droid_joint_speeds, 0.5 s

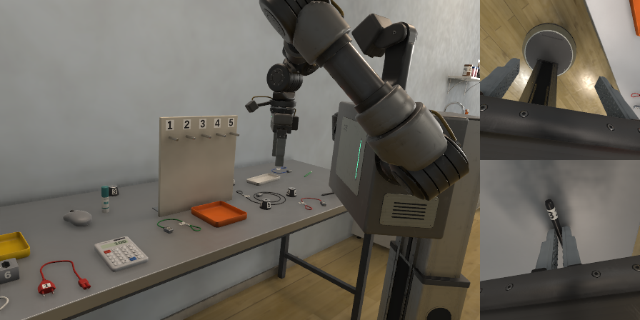R joints 82 135 -115 81 -59 30 4, -45 -711 16, 28 19 -94, -56 83 0, 9. L joints 135 -3 -92 116 -62 38 -141, 315 -39 305, 0 0 -100, 0 -100 0, 110. Torso joints 739. Base. Camera 405 885 503, 1 -97 -23, -100 -3 7

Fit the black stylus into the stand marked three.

[-0.11, 0.04, 0.13, 0.08, -0.04, 0.03, 0.04, 1.00, 0.00, 0.00, 0.00, 0.01, 0.00, 0.00, 0.00, 0.00, 0.000, 0.000, 0.000, 0.000]
